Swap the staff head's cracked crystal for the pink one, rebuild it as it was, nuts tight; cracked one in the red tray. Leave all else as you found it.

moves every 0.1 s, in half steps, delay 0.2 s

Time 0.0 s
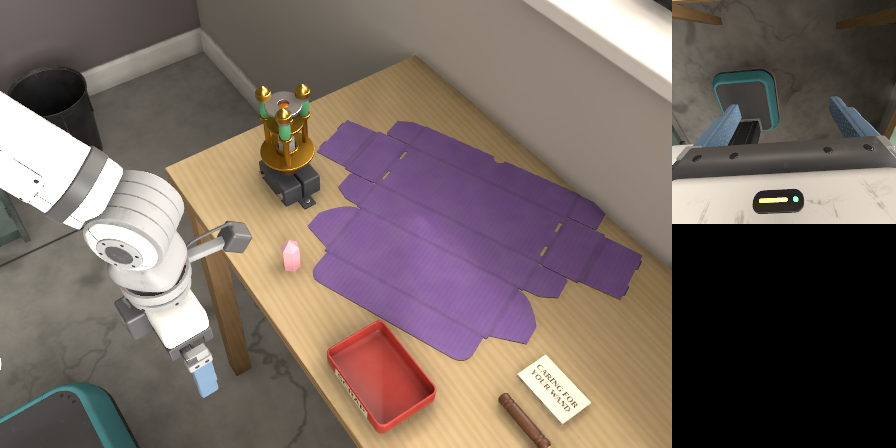C552 R455680345499600500558500418110e382567359

hold
R503498511500520500500
R507494527501550499460
R513490554500572497460
R519484577501578499460
R521482596500580500460
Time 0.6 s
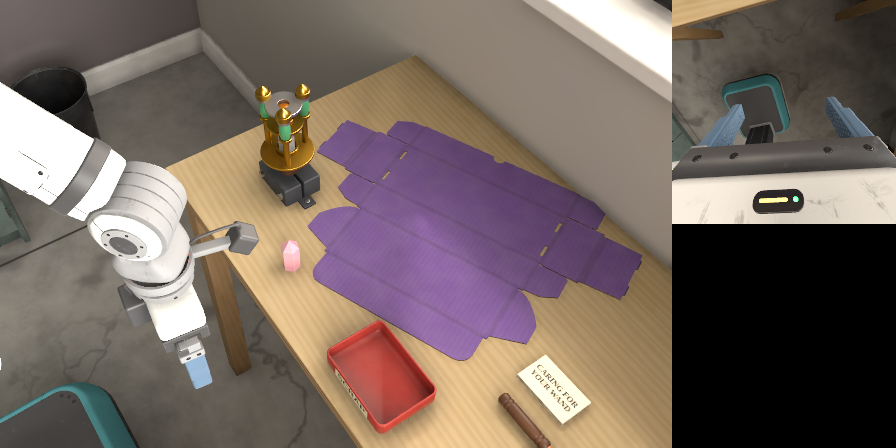C552 R457679351500600500532500405092e382567360

R524482605501580501460
R525482609503580500460
R527480611503580500500
R525482609503580500500
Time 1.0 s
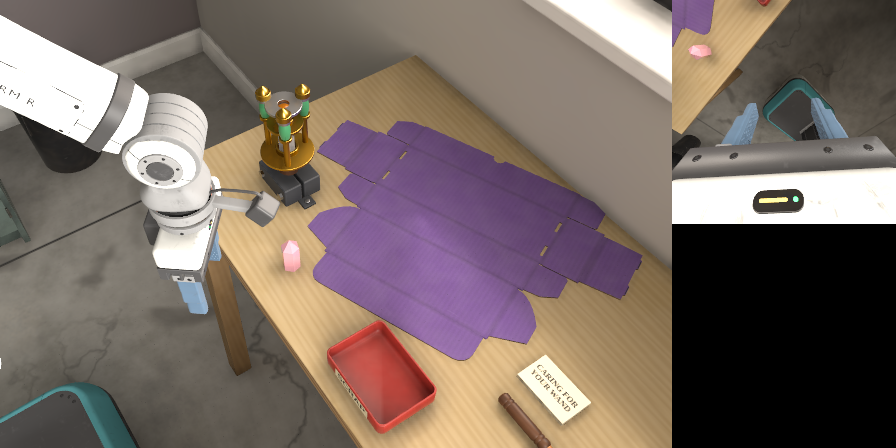C552 R461676371500600500476500403056e383567367

R525484609503580500500
R525484609503580500500
R525484609501580501500
R525484609501580501500
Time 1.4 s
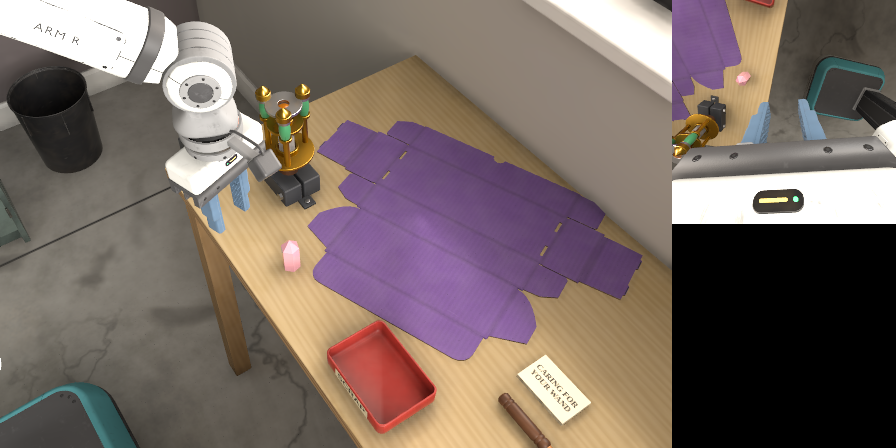C552 R466673390500600500433500426034e386569372

R525486609501580499500
R525486609501580499500
R525488609503580500500
R527490611503580500500
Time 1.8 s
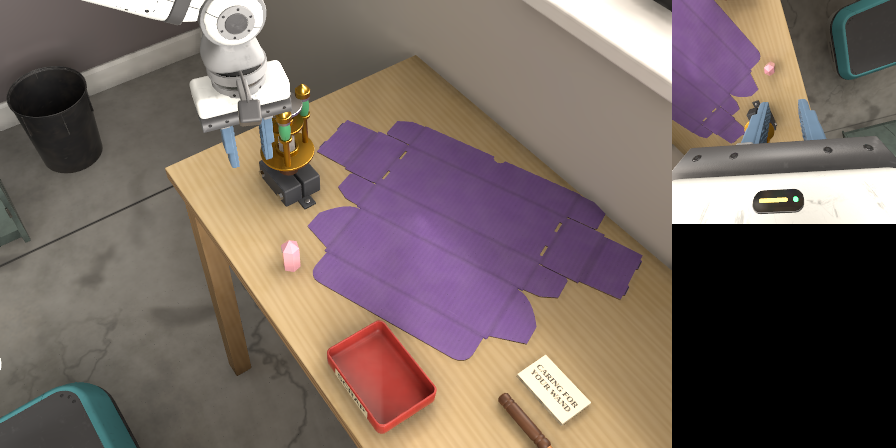C552 R472669415500600499402500480034e393573383

R525492609503580500500
R524496605500580500500
R521504596500580500500
R517512575501572499500
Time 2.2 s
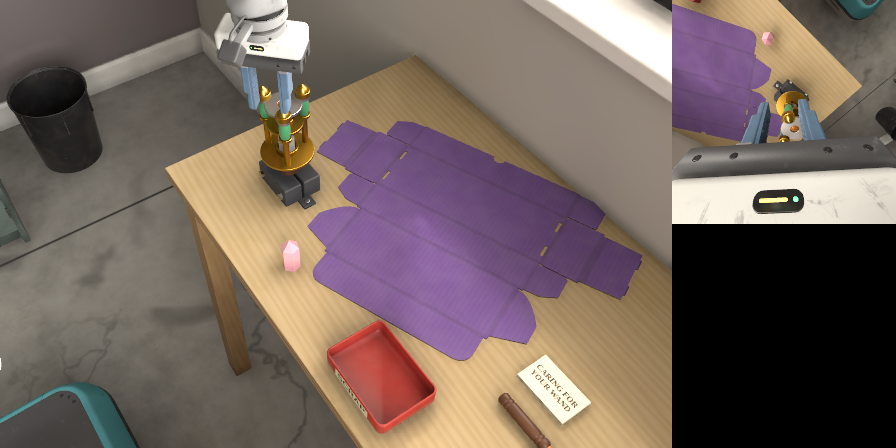C552 R477667435500600500404500529034e399578391

R509518547503556500500
R504516521503534500500
R503510506500516500500
R501500501
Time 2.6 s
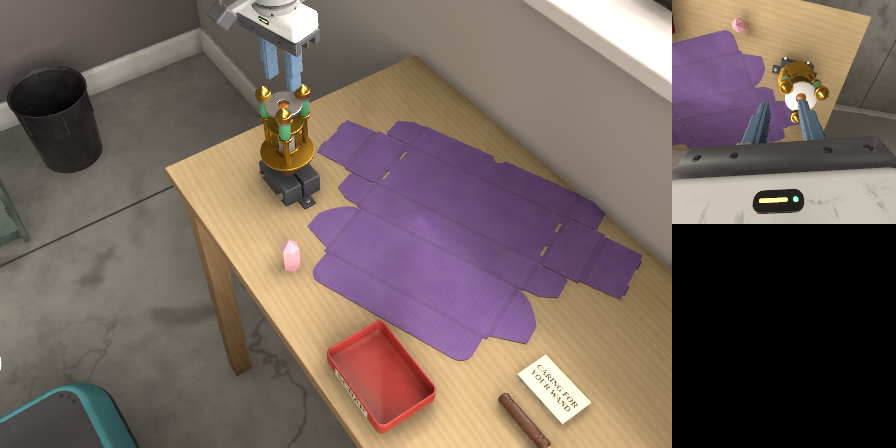C552 R480670448500600500427500568034e404586400

hold
hold
hold
R496518496
R492540494
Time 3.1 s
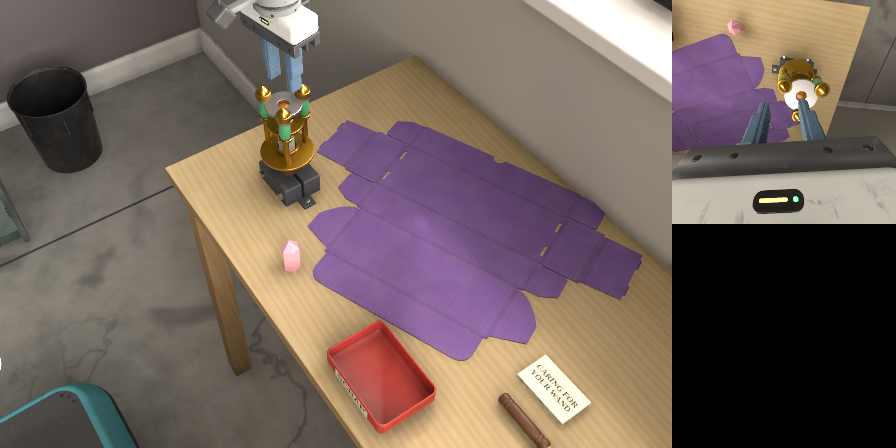C552 R480671449500600500429500571034e405586401

R492562494
R494570497
R497562497
R499542499
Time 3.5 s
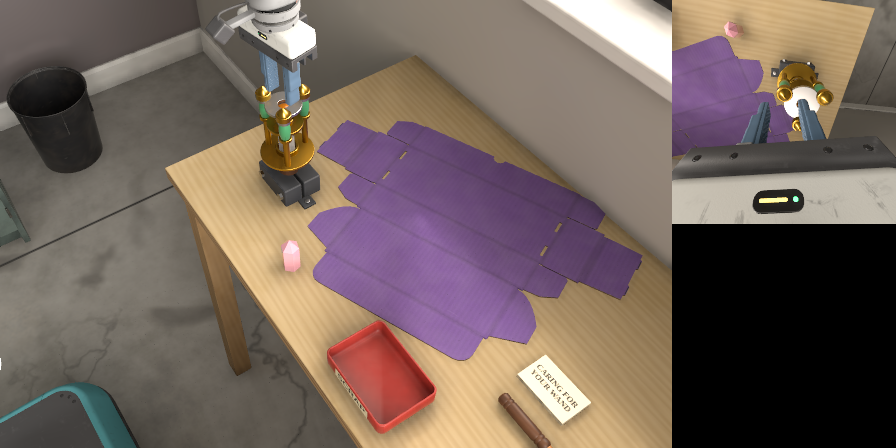C552 R479678448500600500429500571034e405587401

R499522499
R500514500
hold
R500502500
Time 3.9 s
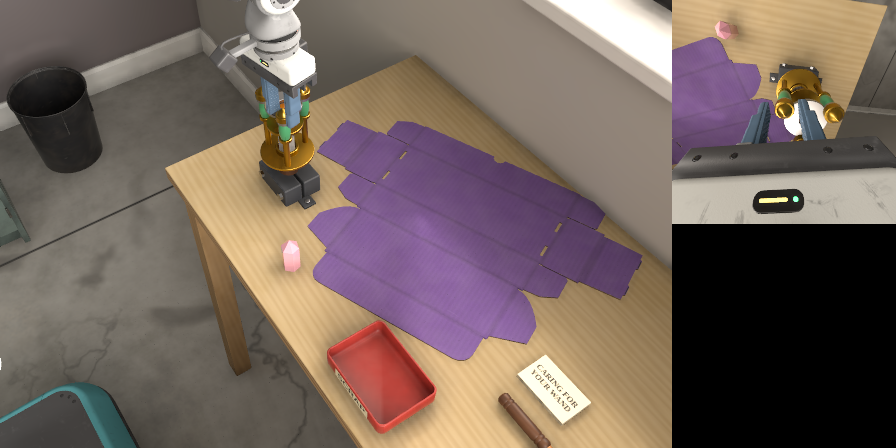C552 R478687448500600500429500571034e407589403

hold
hold
R500500500500454500478
R500500500500408500500
R499500499500382500500
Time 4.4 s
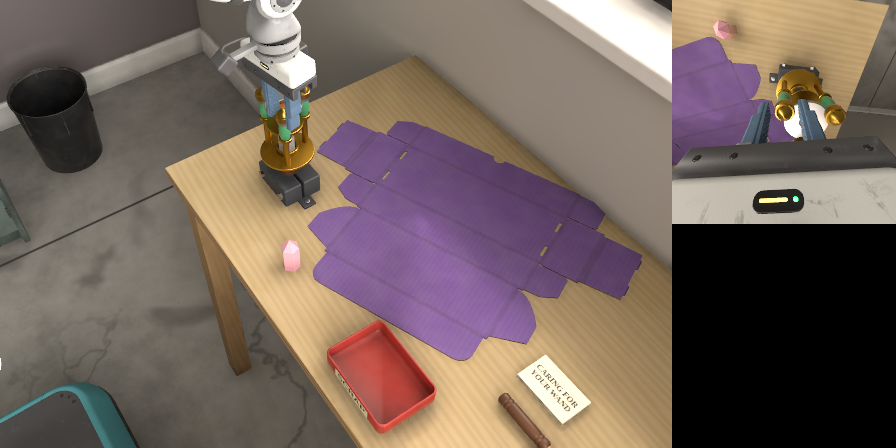C552 R478688448500600500429500571034e408590403

R499500499500382500500
R499500499499382499500
R500500500499382499500
R499498501500382500500
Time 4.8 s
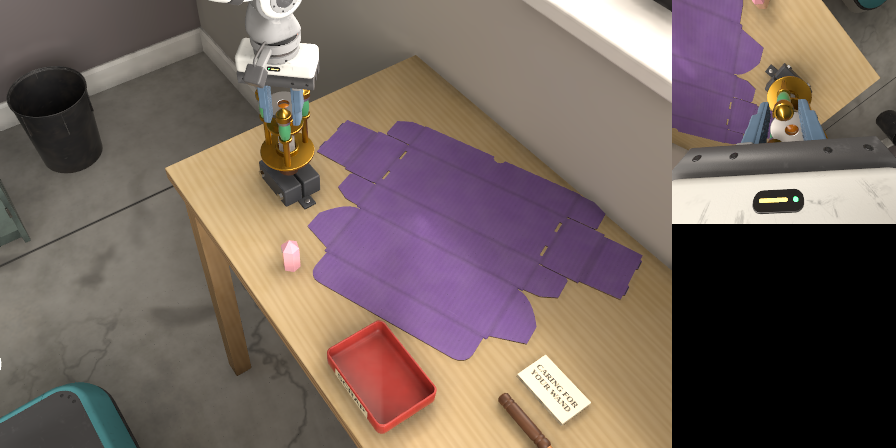C552 R478688448500600500400500506034e408590403

R497500503500380500500
R496500501500380500500
R496500501500382500500
R494500500500382500500
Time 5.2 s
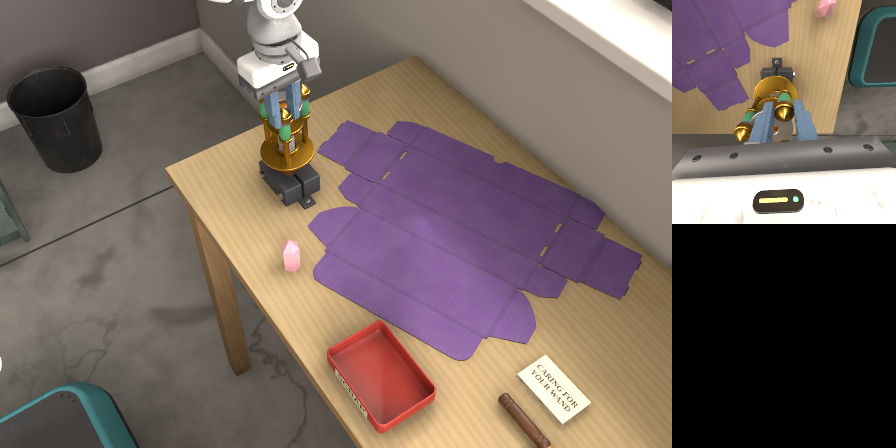C552 R479688448500600500436500423023e408590403

R494500500499382499500
R493500498497382500500
R494500497497382500500
R494500497497382500500
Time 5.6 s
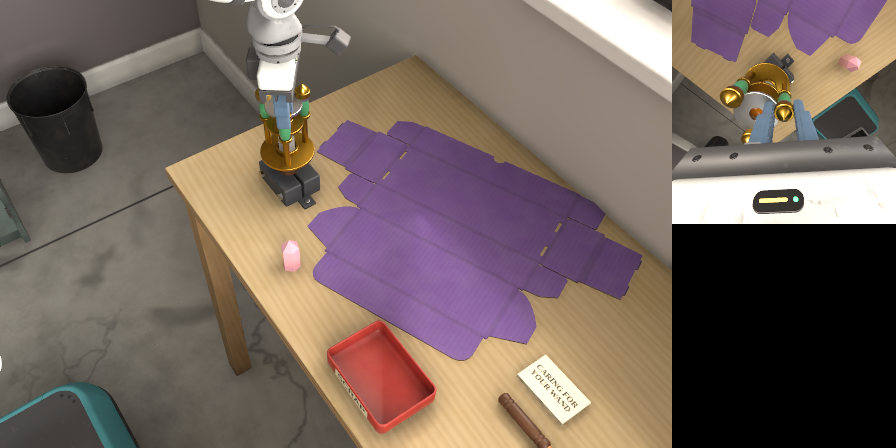C552 R479688448501600501514501401023e408590403

R493500496497380500500
R494500494497380500500
R494500494496382499500
R496500493497382497500
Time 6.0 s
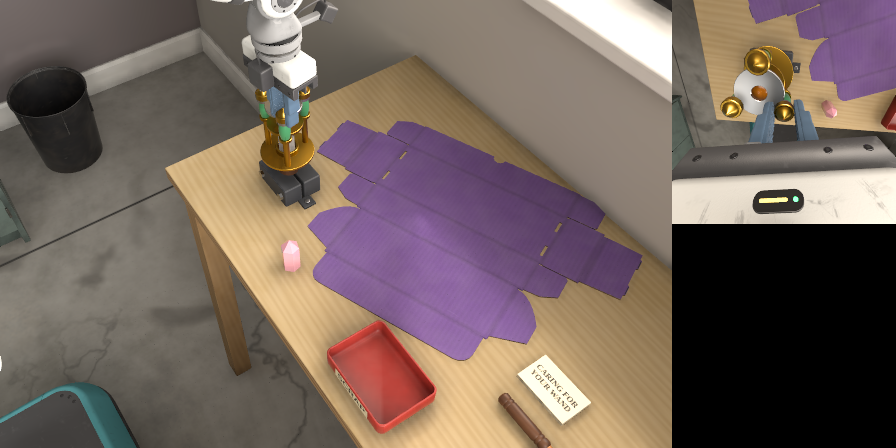C552 R479688449500600501576501436023e408590403

R497500494497382497500
R499500493497382497500
R499500493497382497500
R500500494497382497500
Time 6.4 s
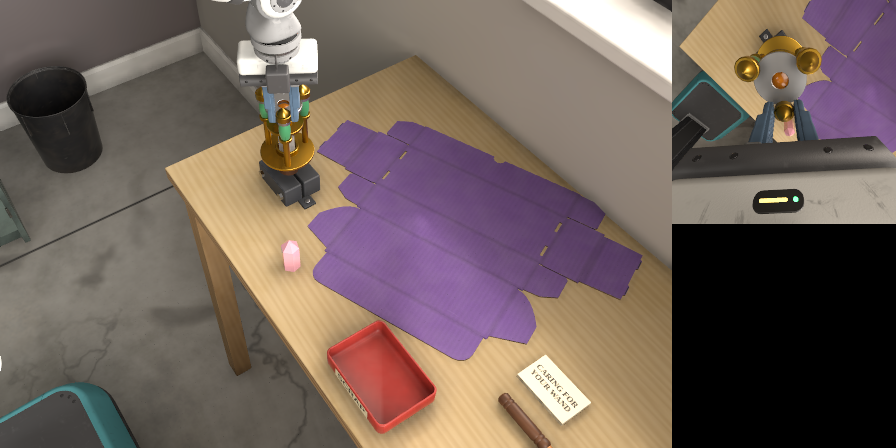C552 R478688449500600501599500513023e408590403

R500500494497382497500
R500500494497380497500
R501500496499380499500
R501500496499382499500
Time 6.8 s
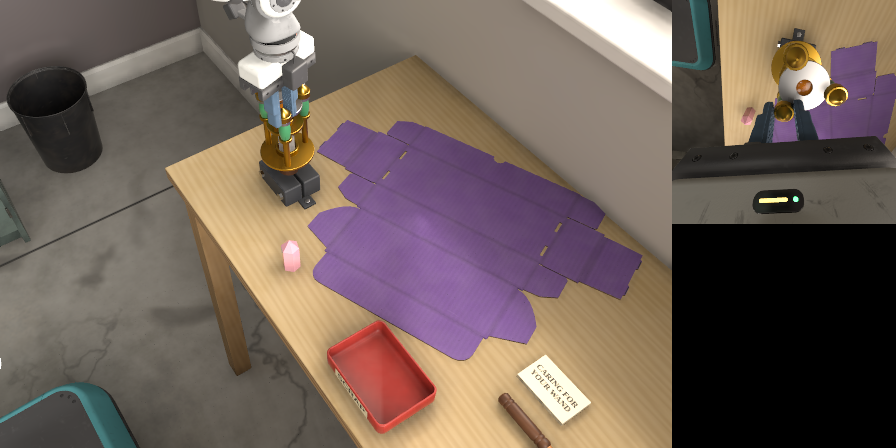C552 R478688448500600501548500588023e408590403

R503500497499390499500
R503500497499428499500
hold
hold
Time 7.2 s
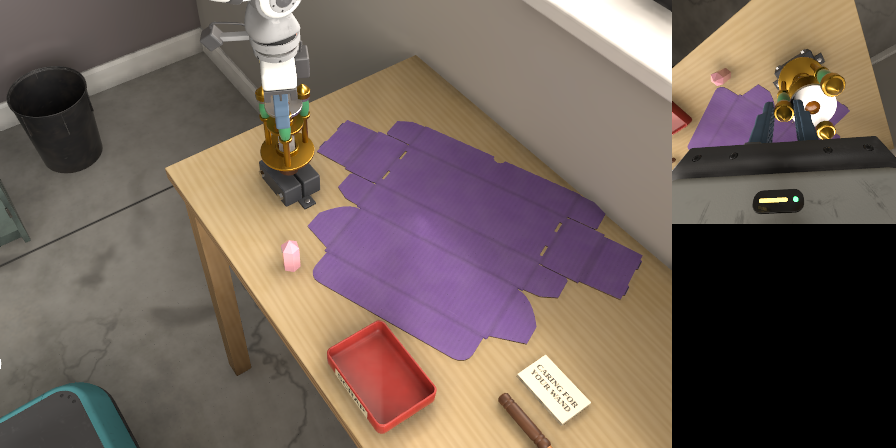C552 R478688448499600500479499598023e408590403

R503500500499500499500
hold
R503500500499508499515
R503500500499548499508
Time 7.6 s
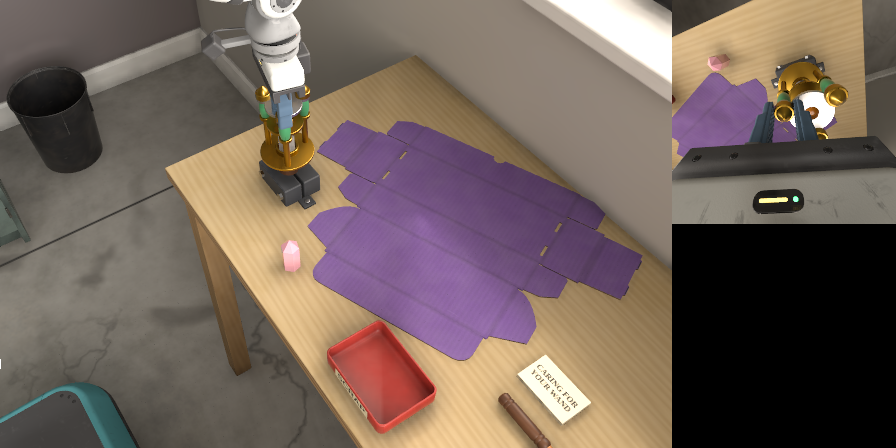C552 R478688448499600500466499594023e408590403

R503500500499590499500
R501500499500614500500
R499498499500618500500
R499498499500618500500
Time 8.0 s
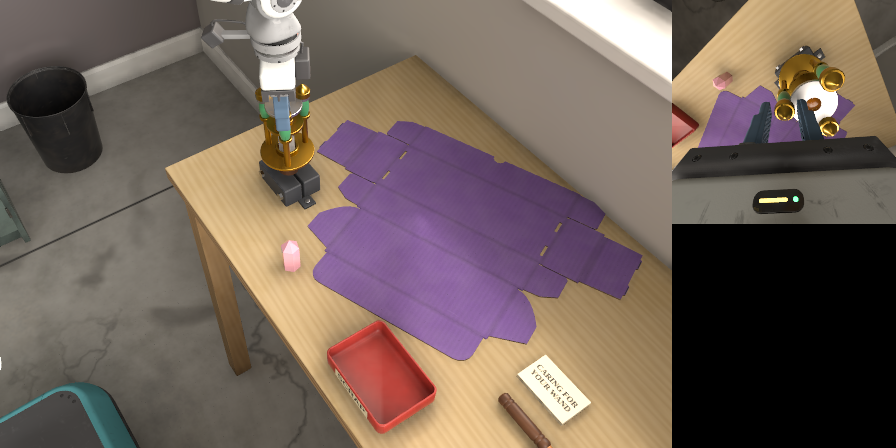C552 R479688448500600500506500600031e408590403

R500500500500618500500
R500500500500620500500
R500500500501620501500
R500498500501618501500
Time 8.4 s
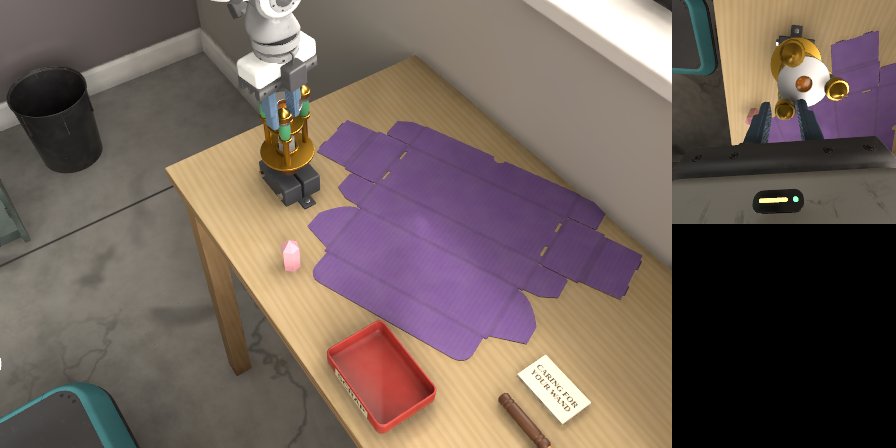C552 R478688448500600500584500554031e408590403

R500500500500618500500
R500500500500618500500
R499500501501618501500
R500498500501618501500
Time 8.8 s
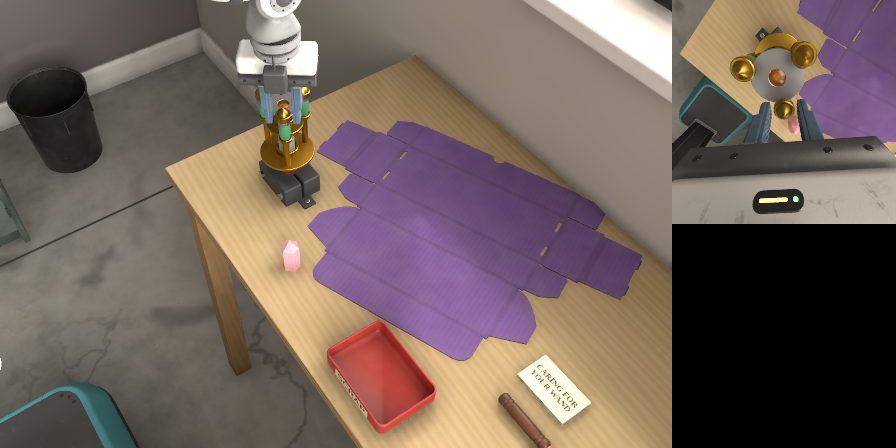C552 R478688448500600500599500484031e408590403

R500498500500618500500
R499500499500618500500
R499500499501618501500
R500500500501618501500
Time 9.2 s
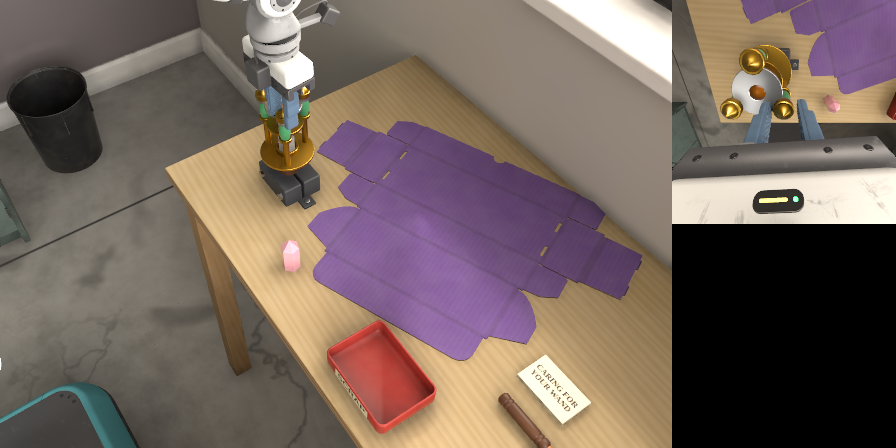C552 R478688448500600500555500416031e408590403

R500500500501618501500
R500500500500618500500
R500498500500620500500
R500498500500618500500
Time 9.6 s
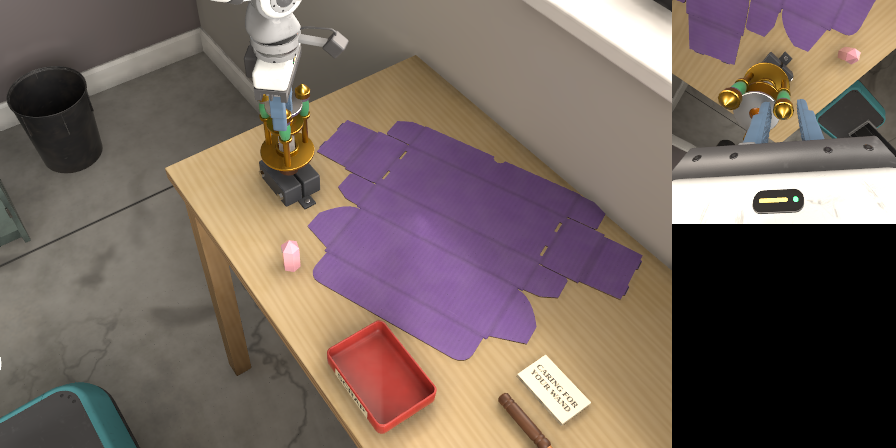C552 R478688448500600500475500403031e408590403

R500500500501618501500
R499500499503618500500
R500500500501618499500
R500498500500618500500
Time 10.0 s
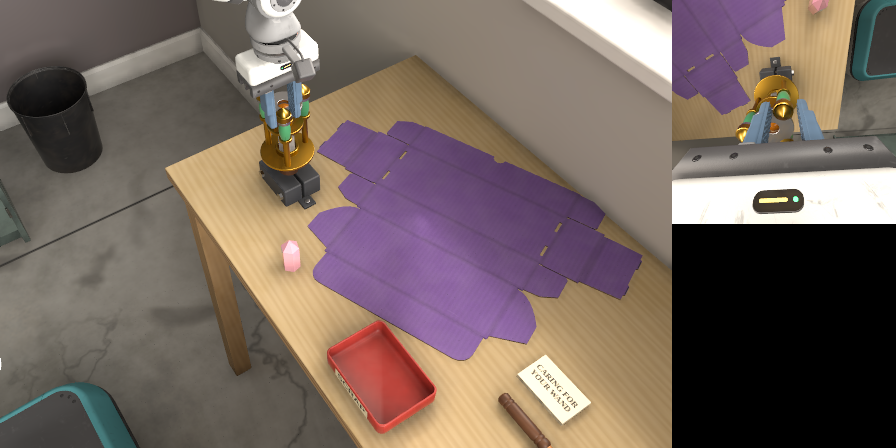C552 R478688448500600500411500454031e408590403

R500500500501618501500
R500500500501618501500
R499500499500604500485
R500498500500526500500
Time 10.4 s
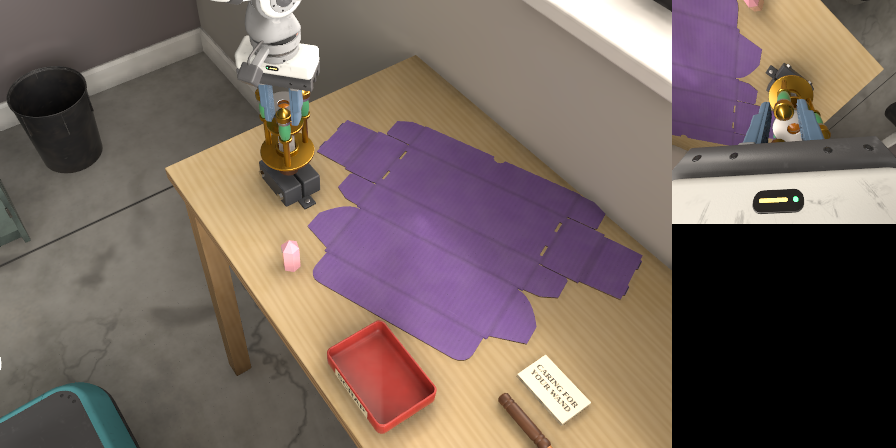C552 R478688448500600500410500544031e408590403

R500500500500440500500
R500498500500392500500
R500500500499382499500
R499500501499382499500
